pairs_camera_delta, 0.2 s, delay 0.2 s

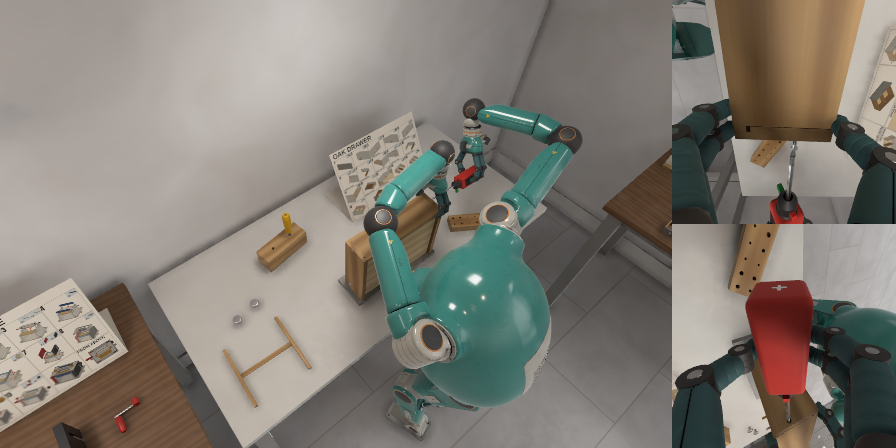R 474 -170 1533, 6 90 42, 52 33 -79, 35, tips 0 -27 145, 12 25 146, -12 25 146. L 315 -70 1449, 2 60 80, -59 -64 49, 87, tips 0 53 146, 12 -52 147, -12 -52 147. Base. Camera 1403, -2 -60 -80

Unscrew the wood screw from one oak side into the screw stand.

R: position x=-5 y=+2 z=-3 rotation rx=+0.0 ry=-0.1 rz=+0.0 grip=-15 thumb thumb_x=+0 thumb_y=+42 thumb_z=-23 index index_x=+0 index_y=-35 index_z=-16 middle middle_x=+0 middle_y=-37 middle_z=-18 | L: position x=+0 y=+0 z=+0 grip=-15 thumb thumb_x=+0 thumb_y=-52 thumb_z=-14 index index_x=+0 index_y=+43 index_z=-8 middle middle_x=+0 middle_y=+43 middle_z=-7
